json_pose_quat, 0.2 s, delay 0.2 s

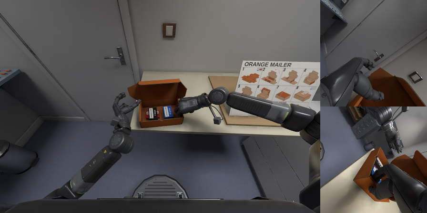R 450 -117 937, 36 15 -92, -16 98 10, 5, tips 15 36 124, 24 56 125, 6 56 124, -9 40 60, -21 40 55. L 461 146 1042, 89 -46 -1, -46 -89 0, 78, tips 15 0 125, 23 -93 125, 6 -93 125, -10 -40 66, -21 -39 60. Base. Camera 71 -1 1446, 64 0 -77, 0 -100 0
{"right": {"position": [0.450, -0.117, 0.937], "rotation": [0.187, -0.068, 0.978, 0.062], "gripper": 0.005, "thumb": [0.015, 0.036, 0.124], "index": [0.024, 0.056, 0.125], "middle": [0.006, 0.056, 0.124], "ring": [-0.009, 0.040, 0.060], "little": [-0.021, 0.040, 0.055]}, "left": {"position": [0.461, 0.146, 1.042], "rotation": [0.169, 0.690, -0.168, 0.684], "gripper": 0.078, "thumb": [0.015, 0.000, 0.125], "index": [0.023, -0.093, 0.125], "middle": [0.006, -0.093, 0.125], "ring": [-0.010, -0.040, 0.066], "little": [-0.021, -0.039, 0.060]}, "base": [0.000, 0.000, 0.000]}

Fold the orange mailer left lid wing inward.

{"right": {"gripper": 0.000, "thumb": [0.016, 0.049, 0.119], "index": [0.022, 0.048, 0.122], "middle": [0.006, 0.050, 0.122], "ring": [-0.010, 0.041, 0.057], "little": [-0.021, 0.041, 0.051]}, "left": {"position": [0.497, 0.146, 1.042], "rotation": [0.166, 0.690, -0.165, 0.685], "little": [-0.022, -0.039, 0.059]}}
